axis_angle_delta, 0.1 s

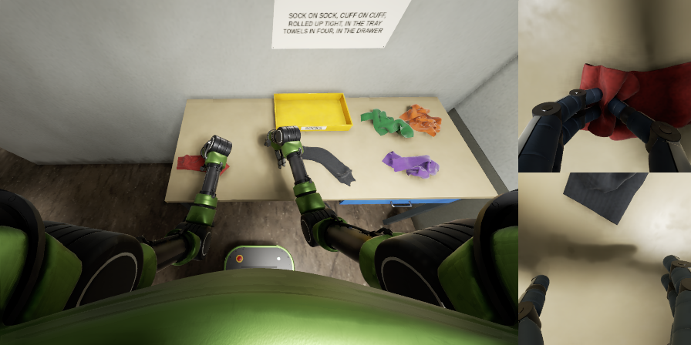R 604 -72 877, 0 0 -100, -86 -51 0, 126, tips 0 -75 145, 12 74 147, -12 74 147. L 542 211 851, 0 -1 -100, 46 89 -1, 6, tips 0 12 145, 12 -11 147, -12 -11 147. Base. Head 0 63. Camera 97 0 1674, 45 0 -89, 0 -100 0

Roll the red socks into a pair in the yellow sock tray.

right position: 0.0 0.0 0.0; thumb: 0.0 0.0 0.0; index: 0.0 0.0 0.0; middle: 0.0 0.0 0.0
left position: 0.0 0.1 -0.1; rotation: 0.98 0.19 0.02 0.2; gripper: 2.5; thumb: 0.0 1.3 0.0; index: 0.0 -1.4 0.0; middle: 0.0 -1.5 0.0
base: 0.0 0.0 0.0
head: 0.1 0.0
